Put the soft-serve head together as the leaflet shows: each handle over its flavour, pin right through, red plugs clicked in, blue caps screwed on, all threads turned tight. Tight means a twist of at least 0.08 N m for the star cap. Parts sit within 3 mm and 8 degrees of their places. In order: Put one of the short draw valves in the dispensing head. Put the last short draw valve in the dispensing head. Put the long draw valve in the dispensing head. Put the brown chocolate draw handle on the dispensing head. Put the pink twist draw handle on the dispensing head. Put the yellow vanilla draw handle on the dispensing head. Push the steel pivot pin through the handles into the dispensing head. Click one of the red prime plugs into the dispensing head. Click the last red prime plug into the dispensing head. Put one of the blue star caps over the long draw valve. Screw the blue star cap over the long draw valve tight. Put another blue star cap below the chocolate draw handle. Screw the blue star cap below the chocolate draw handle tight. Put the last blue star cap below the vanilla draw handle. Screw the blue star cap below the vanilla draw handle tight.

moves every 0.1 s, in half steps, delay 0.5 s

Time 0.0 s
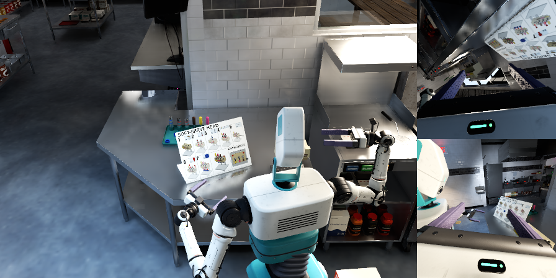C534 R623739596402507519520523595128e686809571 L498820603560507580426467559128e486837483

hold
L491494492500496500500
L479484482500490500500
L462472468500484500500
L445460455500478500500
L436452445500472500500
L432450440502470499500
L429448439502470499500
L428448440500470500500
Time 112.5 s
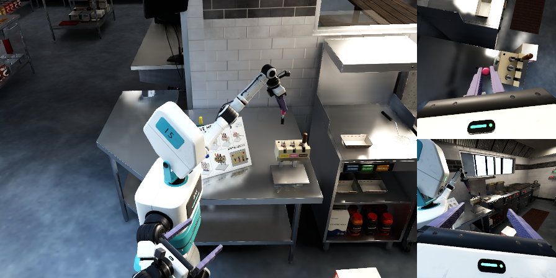C534 R489739459566507575572523435128e436809416 L596754688538592514534500406021e517739652

L528526398498488501500
L526526405498488501500
L523526421498488501500e519502481
L514532451
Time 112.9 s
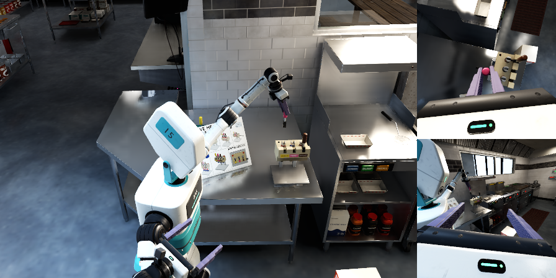C534 R489739459566507575572523435128e436809416 L598756682538591515537500407021e518744654

L504534480500498500500
L501524497
hold
hold
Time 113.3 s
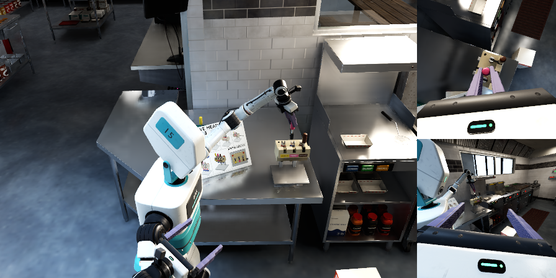C534 R489739458566507575572523435128e436808416 L605762658536591520547501412021e522748652

L499498498
L500500500
L500508500
L499516498
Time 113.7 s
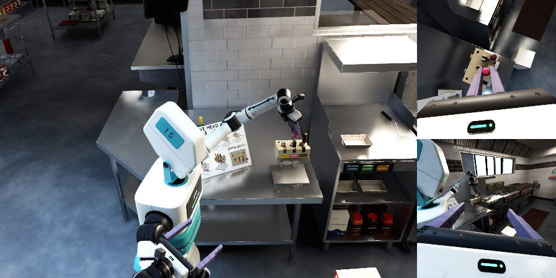C534 R489739459566507575572522435128e436809416 L607769651535591521550501414021e523750652

L499516498498498501500
L500516500
L500522500
L500526500
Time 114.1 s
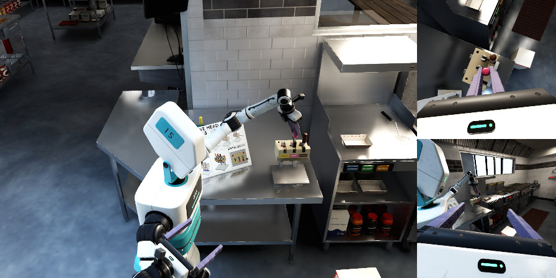C534 R489739458566507575572523435128e436809416 L607769651535591521550501414021e523750652

L500524500
L500520500
L500510500
hold
